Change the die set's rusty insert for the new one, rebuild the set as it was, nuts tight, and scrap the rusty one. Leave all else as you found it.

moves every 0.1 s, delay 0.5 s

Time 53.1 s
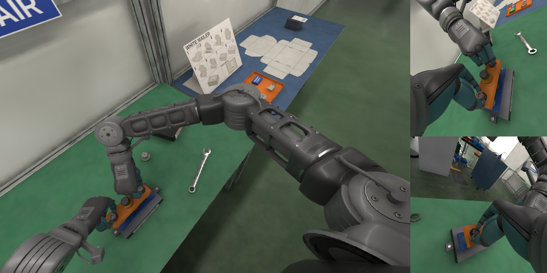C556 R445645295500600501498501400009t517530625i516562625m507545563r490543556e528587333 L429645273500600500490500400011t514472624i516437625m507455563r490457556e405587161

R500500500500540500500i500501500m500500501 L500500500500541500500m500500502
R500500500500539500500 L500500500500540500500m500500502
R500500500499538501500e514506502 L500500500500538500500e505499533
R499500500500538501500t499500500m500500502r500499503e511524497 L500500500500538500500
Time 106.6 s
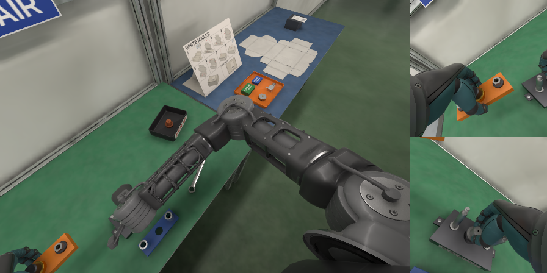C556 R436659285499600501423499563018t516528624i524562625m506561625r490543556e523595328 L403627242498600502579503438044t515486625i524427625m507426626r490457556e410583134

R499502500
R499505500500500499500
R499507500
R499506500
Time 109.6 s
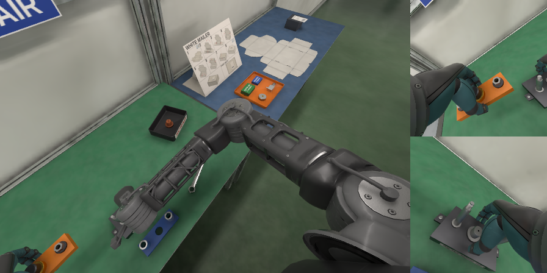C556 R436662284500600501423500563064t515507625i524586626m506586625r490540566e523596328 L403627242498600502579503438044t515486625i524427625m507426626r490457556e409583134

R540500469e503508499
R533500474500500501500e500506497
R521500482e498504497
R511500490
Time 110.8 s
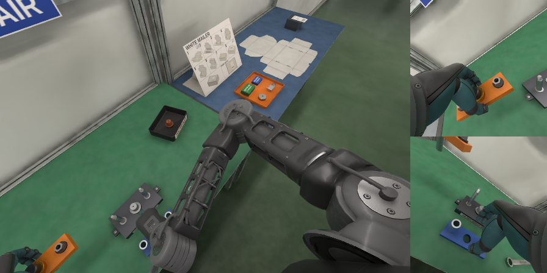C556 R459656266498600502423497563064t515507625i524586626m506586625r490540566e525599328 L403627242498600502579503438044t515486625i524427625m507426626r490457556e410583134

R499505500t501502500m500499500
R499512501t501507500i499497500m500496500r500500499
R499521501t500502500i499500500m500498500r500499500
R498528501t500508499i500496499m500495499r500500499
R499527500t500498500i500500499m500501500r500500501
R499521500e500506497
R499515500i500501500
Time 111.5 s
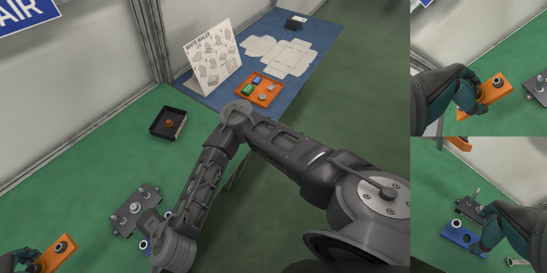C556 R460658266498600502423497563063t515508625i524586626m506586625r490540566e525600327 L403627242498600502579503438044t515486625i524427625m507426626r490457556e410583134

R498511500
R499506500
hold
R500501501
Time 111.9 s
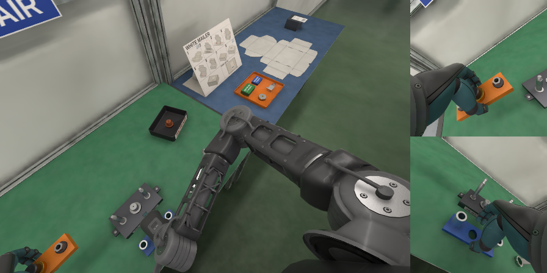C556 R460668266498600502423497563055t515513624i523583625m506583625r490540565e526604326 L403627242498600502579503438044t515486625i524427625m507426626r490457556e410583134

hold
R500501500501499500500t500499500
hold
hold
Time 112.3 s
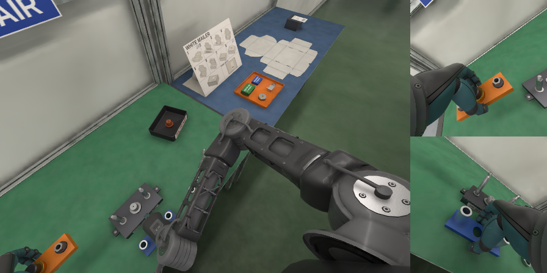C556 R459672266498600502423497563059t515510625i523584625m506584625r490540566e526605325 L403627242498600502579503438044t515486625i524427625m507426626r490457556e410583134

Rt499505500i500495501m500495500
Rt499504500i500495500
Rt499505500i500495500m500495500
Ri500495500m500495500
Ri500495500m500495500
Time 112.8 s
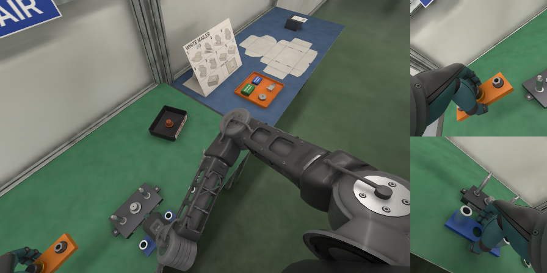C556 R459672266498600502422497563059t516510625i523584625m506584625r490540566e526605325 L403627242498600502579503438044t515486625i524427625m507426626r490457556e410583134

Ri501500500m500498500
Rt500505500i500501500m500501500
Lt501466491
Ri499497500m500497499
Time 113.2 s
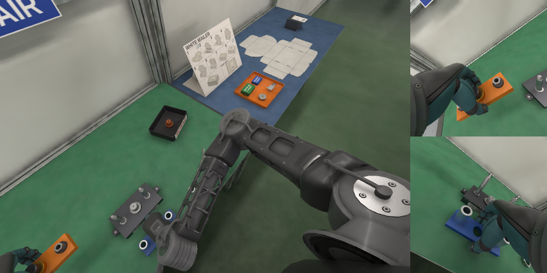C556 R459672266498600502422497562053t515511625i523579625m506579625r490540566e526605325 L403627242498600502579503438044t515486625i524427625m507426626r490457556e410583134

Rt501515498i499491499m500491498r500500498
Rt501526495i499486497m500486496r500500497
Rt502533492i499484496m500484495r500500497
Rr500500497
Rt502534491i499483496m499483495r500500497
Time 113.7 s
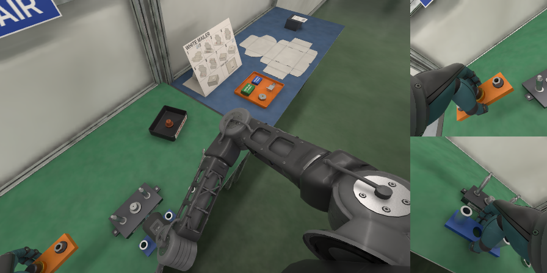C556 R460672266498600502422497562051t515512625i524578626m506578626r490540566e526605325 L403627242498600502579503438044t515485625i524427625m507426626r490457556e410583134

hold
Rr500500497
hold
R499500502 Lt503466491
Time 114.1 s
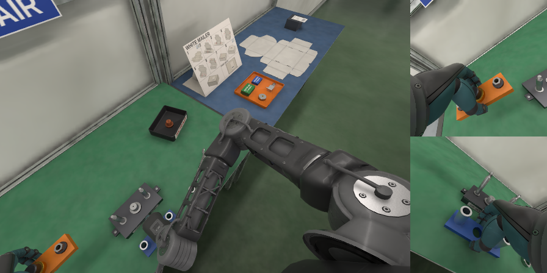C556 R460672266498600502422497562044t515515624i524574625m507574625r490540563e526605325 L403627242498600502579503438044t514485624i524427625m507426626r490457556e410583134

R499496502r500501498
R499490501
R498478501
R498467500r500501498e497486505
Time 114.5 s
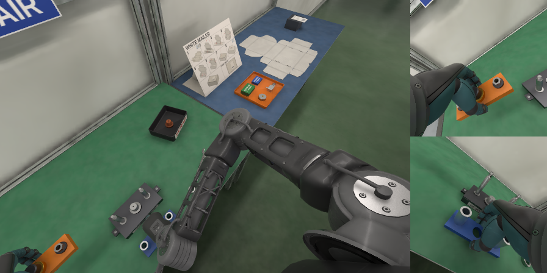C556 R460672266498600502422497562044t515515624i524574625m506574625r490540559e526605325 L403627242498600502579503438044t514485624i524427625m507426626r490457556e410583134

R498454500e496481507
R498448501e495480506
R495450503e495480506
R491458506e496481505
R483469513e498482505
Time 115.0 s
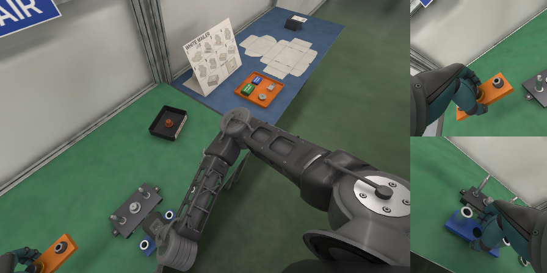C556 R460667266498600503422497563044t515515624i524574625m506574625r490541557e526602327 L403627242498600502579503438044t515485625i524427625m507426626r490457556e409583134

R474480520e500486505
R466489527500501500500e501490504
R462494530e500492502
R464497527e499492502
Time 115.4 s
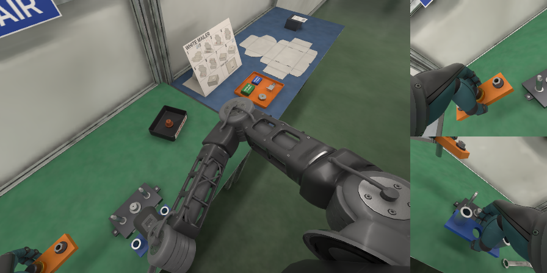C556 R459647266498600503422497563044t515515624i524574625m506574625r490542556e524594329 L403627242498600502579503438044t515485625i524427625m507426626r490457556e409583134

R470498522
R480498515t504534491r500501500
R487498510
hold
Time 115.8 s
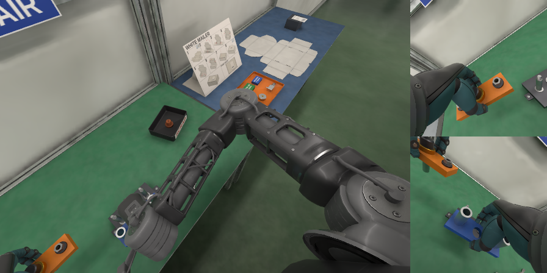C556 R447640275498600502423497563044t515515624i524574625m506574625r490542556e524590330 L403627242498600502579503438044t515485625i524427625m507426626r490457556e409583134

hold
R499497500
hold
Lt504465491i499516497m498518493
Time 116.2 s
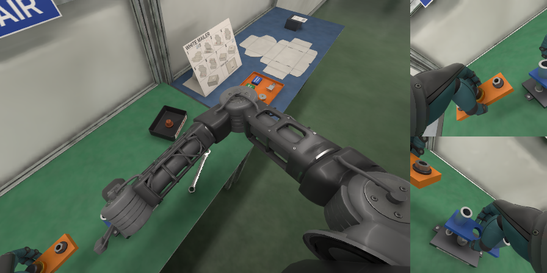C556 R437640284498600502423497563044t516515625i524574625m506574625r490543556e523588330 L403627242498600502579503438044t515485625i524427625m507426626r490457556e410583134

hold
hold
hold
hold
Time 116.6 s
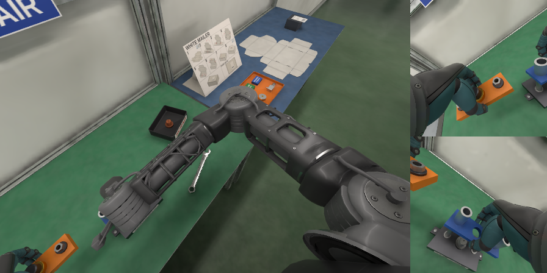C556 R436640284498600502423497563044t516515625i524574625m506574625r490543556e523588330 L403627242498600502579503438044t515485625i524427625m507426626r490457556e409583134

R498501501500499499500
R498504501501498498500
R498508501
R498510500 Lt501466491i498517496
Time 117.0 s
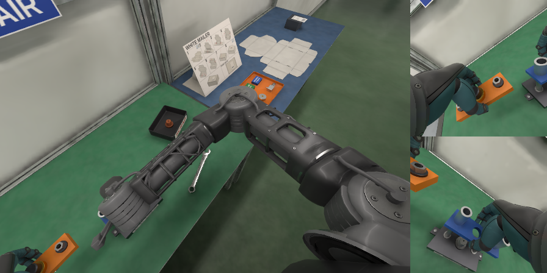C556 R436640284498600502423497563044t516515625i524574625m506574625r490543556e523588330 L403627242498600502579503438044t516485625i524426626m505427626r490457556e409583134

R499509500t501534491i498483497
R500506500
R499504501
R499504501
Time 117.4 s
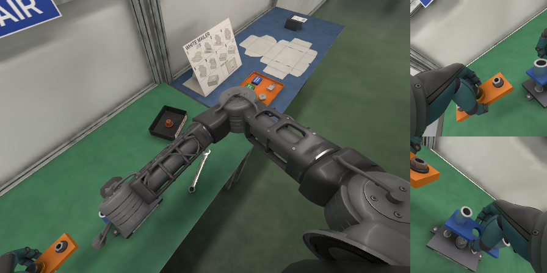C556 R436643285500600503421498562044t516515625i524574625m506574625r490543556e523589330 L403627242498600502579503438044t516485625i524426626m505427626r490457556e410583134

R499503500
R499502500
hold
hold
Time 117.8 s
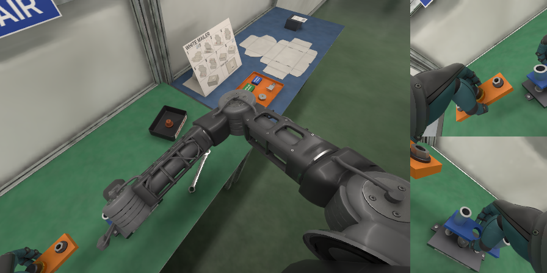C556 R436647285500600503421498562044t516515625i524574626m506574625r490543556e523591329 L403627242498600502579503438044t515485625i523426626m505427625r490457556e409583134

R499498501
hold
hold
hold
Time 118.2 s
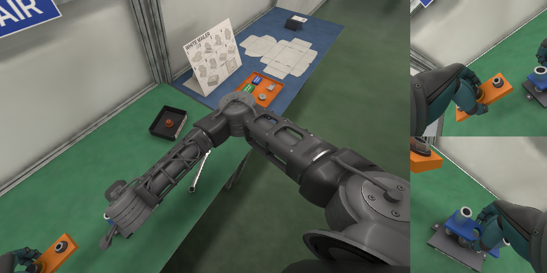C556 R436649285500600503421498562044t516515625i524574626m506574625r490543556e523592329 L403627242498600502579503438044t515485625i523426626m505427625r490457556e410583134

R499501500e500498501
R499504500e500498501 Lt500466491m501517493
R499507501
R499509501
R499514500
R499517500
R499516500
R499513501 Lt503466491m499518493
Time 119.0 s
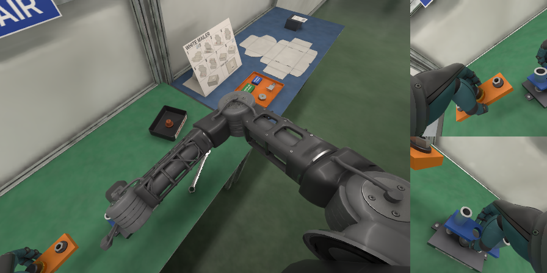C556 R436650285499600503421498562044t516515625i524574626m506574625r490543556e523592329 L403627242498600502579503438044t515485625i524427626m506426625r490457556e410583134

R499510501
R499508501
R499507501
R499506501 Lt504466491
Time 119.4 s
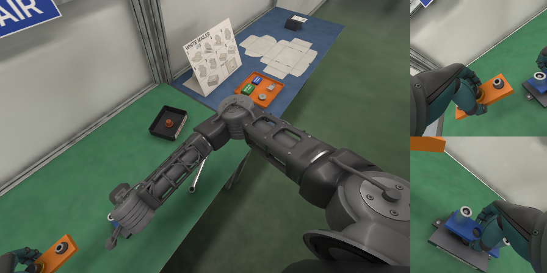C556 R436657285500600503421498562044t516515625i524574626m506574625r490543556e523596328 L403627242498600502579503438044t513485624i524427626m507426625r490457556e410583134

hold
hold
hold
hold
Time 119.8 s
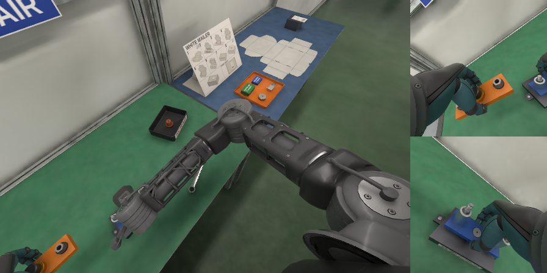C556 R436662285500600503421498562044t516515625i524574626m506574625r490543556e524598327 L403627242498600502579503438044t513485624i524427626m507426626r490457556e409583134

hold
R499501501t501518497i499491498m500491497
Rt499500500i500499500m500499500
Rt500498500i500502500m500502500
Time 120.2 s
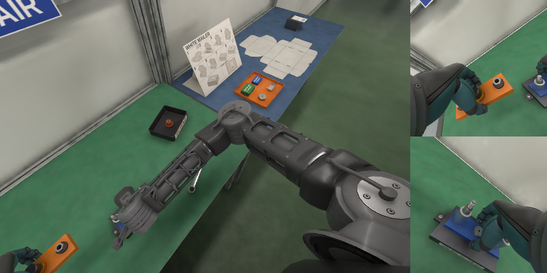C556 R436664285499600503421497562044t516515625i524574626m506574625r490543556e524599327 L403627242498600502579503438044t514485624i524427626m507426625r490457556e410583134

Rt500497500i500505500m500505500
Rt500493500i500512500m500511500r500499502
R500500500t500492500i500512500m500511500r500498506 Lt504466491
Rt499495500i500507500r500497507
Rt499500500m500503500r500498506
Rr500499505
Rt500502500r500500503
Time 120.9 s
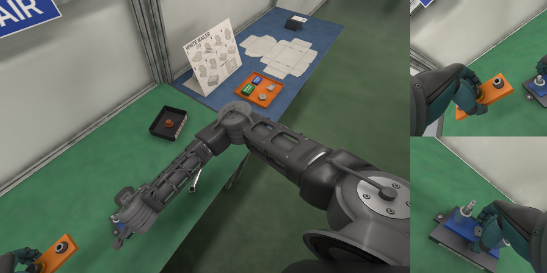C556 R436664285500600503421497562054t516510625i524579626m506579625r490543556e524599327 L403627242498600502579503438044t514485624i524427626m507426625r490457556e410583134

R499497500e498495501
R499491500
R499480500 L500496502
R499467501 L503496505
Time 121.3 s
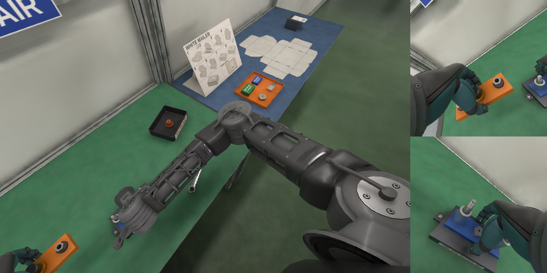C556 R436664285500600503421498562065t515506625i524587626m506587625r490540564e524599327 L403627242498600502579503438044t515485625i524427626m507426625r490457556e410583134

R500459502 L508496511
R500456505e501478508 L513496519
R502462511500497500500 L519496526500500499500
R505472518500493500500 L525496533
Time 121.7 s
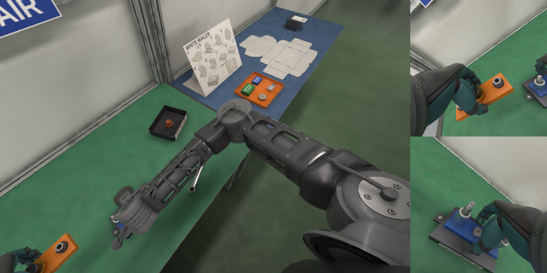C556 R436660285500600503421498562065t515507625i524587626m506587625r490540566e523596328 L403627242498600502579503438044t515485625i524427626m507426625r490457556e409583135

R509485528499488499500 L529496538
R512493539499484499500 L531496540500499499500e494507552
R513497548499482500500 L531496541e498505555
R514499550499482500500 L530496540e502505554
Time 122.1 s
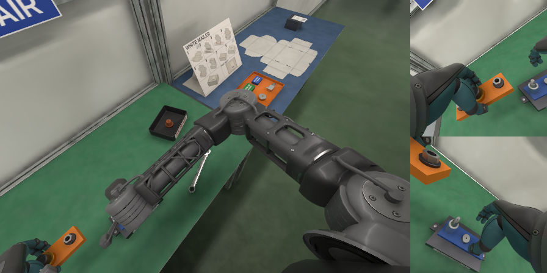C556 R436643287499600503421497561065t515507625i524587626m506587625r490540566e525588331 L409627249499600502579502438044t515485625i524427626m507426625r490457556e407585143

R514500548499482500500 L530497539500500499500e505505551
R513500544499484500500 L528498537e508504547
R510499535499487500500 L524503531e509504539
R506499524500491500500 L517510523e508506526
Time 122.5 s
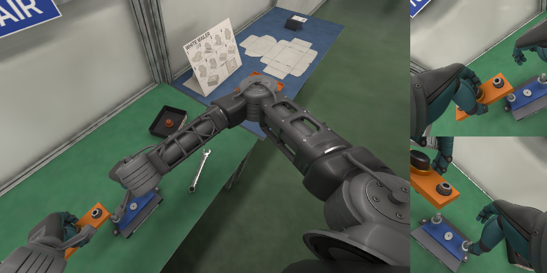C556 R441639302500600502409499542065t515507625i524587626m506587625r490540566e541584339 L422627265500600502579501439044t515485625i524427626m507426625r490457556e405589165

R503500512500495500500 L509518513500499500500e506509514
R501500504 L503523505e504510504
L500521501e503509499
L500513500e502506498
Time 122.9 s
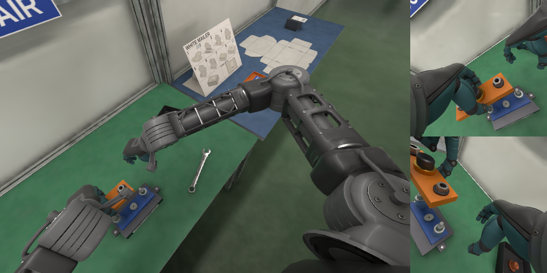C556 R447639320499600501402499521065t515507625i524587626m506587625r490540566e557580342 L434628280501600502579500439044t516485625i524427626m507426625r490457556e408592184

L499505501e500502498
Le500500500
hold
hold
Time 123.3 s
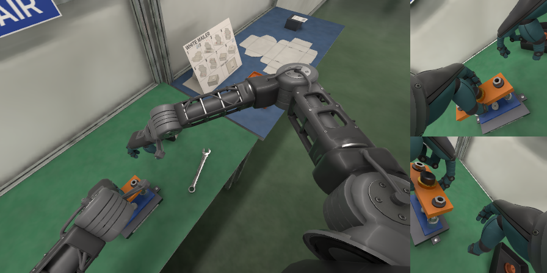C556 R448638323499600500401499516065t515507625i524587626m506587625r490540566e560579342 L437638284501600502580500440044t516485625i524427626m507426625r490457556e410596188

hold
hold
L500499500501501500500
L500503499501502500500
